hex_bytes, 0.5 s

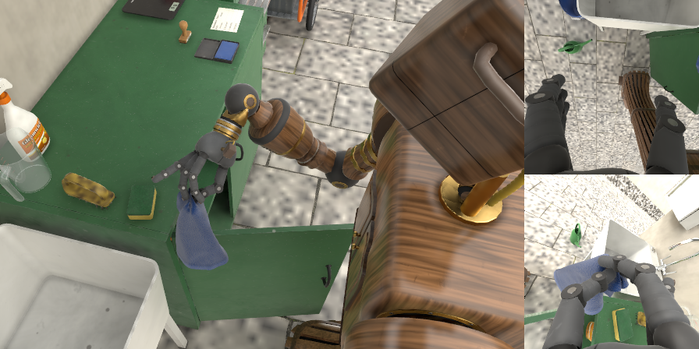R -129 768 480, -43 48 -77, -80 -60 8, 2, tips 0 -3 141, 23 -8 138, 0 17 148, -23 86 142. L -179 676 20, 0 100 0, 24 0 97, 126, tips 0 76 145, 23 -74 147, 0 -74 147, -23 -74 147. Camera 1910, 2 82 57, 100 -2 0

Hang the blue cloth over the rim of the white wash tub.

7506C7D8391BAD3573FFF800800800800800800800800800800800800800800800800800800000800800800800800800800800800800800800
